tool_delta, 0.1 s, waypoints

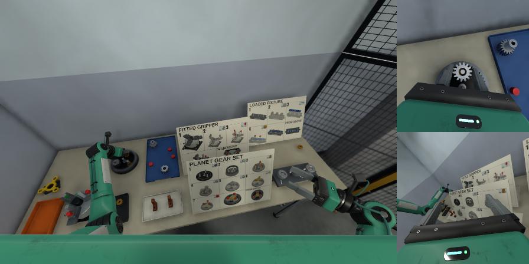R 341 504 232, -79 10 61, 58 43 69, 110. L -471 765 527, 10 81 58, 98 1 -19, 46. Base. Camera 833, 0 75 67, 100 0 0

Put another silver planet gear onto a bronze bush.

R500501500 L498501503500500500490 B500500499
